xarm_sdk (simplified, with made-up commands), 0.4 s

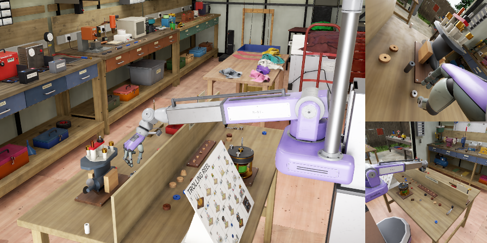R 799 111 61, 0 0 -100, 49 87 0, 28, tips 15 26 122, 24 68 123, 6 69 123, -8 31 79, -18 32 70. Base. Camera -8 1579 907, 33 -87 -36, -93 -36 0
arm.set_servo_cartesian([799.1, 111.2, 61.3, -179.9, 0.2, 150.4])
arm.set_gripper_position(252)
arm.move_thumb(15.0, 26.1, 121.9)
arm.move_index(24.1, 68.5, 123.4)
arm.move_middle(6.2, 69.1, 123.3)
arm.move_ring(-8.4, 31.1, 78.6)
arm.move_little(-18.4, 32.3, 70.4)
base.move(0.0, 0.0, 0.0)

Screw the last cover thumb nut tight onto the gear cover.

arm.set_servo_cartesian([797.7, 112.0, 55.2, -179.9, -0.3, 154.9])
arm.set_gripper_position(253)
arm.move_thumb(15.1, 25.6, 121.9)
arm.move_middle(6.1, 69.1, 123.2)
arm.move_ring(-8.4, 31.0, 78.3)
arm.move_little(-18.2, 32.0, 70.2)
base.move(0.2, 0.1, 0.0)
